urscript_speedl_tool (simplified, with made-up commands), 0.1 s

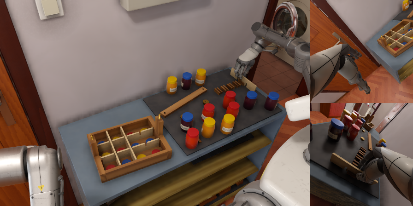R 490 889 1202, -5 100 -3, -87 -6 -49, 15, tips 16 35 134, 26 66 136, 6 66 136, -11 44 72. L -315 678 427, 0 100 0, 35 0 -94, 104, tips 9 10 133, 25 -112 135, 7 -113 135, -11 -113 131. Base. Camera 944, 1 68 74, 100 -2 0

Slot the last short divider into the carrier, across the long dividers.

right: speedl(in_tool([0.000, 0.000, 0.000, 0.00, 0.00, 0.00]), a=5)
right: rq_move(217)
right: set_thumb([0.000, 0.000, 0.000])
right: set_index([0.000, 0.000, 0.000])
right: set_middle([0.000, 0.000, 0.000])
right: set_ring([0.000, 0.000, 0.000])
left: speedl(in_tool([0.000, 0.000, 0.000, 0.00, 0.00, 0.00]), a=5)
left: rq_move(0)
left: set_thumb([0.000, 0.000, 0.000])
left: set_index([0.000, 0.000, 0.000])
left: set_middle([0.000, 0.000, 0.000])
left: set_ring([0.000, 0.000, 0.000])
set_base([0.000, 0.000, 0.00])
